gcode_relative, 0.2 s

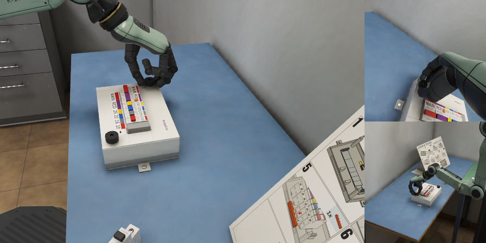R 349 -370 80, 0 0 -100, 59 -81 0, 24, tips 20 35 148, 31 74 150, 8 81 149, -14 49 80. Base. Camera -196 -732 451, 71 35 -61, 46 -89 3

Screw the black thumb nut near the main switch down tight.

G91 G1 X0.0 Y0.0 Z0.0 A0.0 B0.0 C0.0 S0.9
M100 (thumb) 3.0 26.1 -12.4
M100 (index) -2.1 -14.0 -5.3
M100 (middle) -1.0 -13.0 -6.2
M100 (ring) 0.0 0.0 -3.0
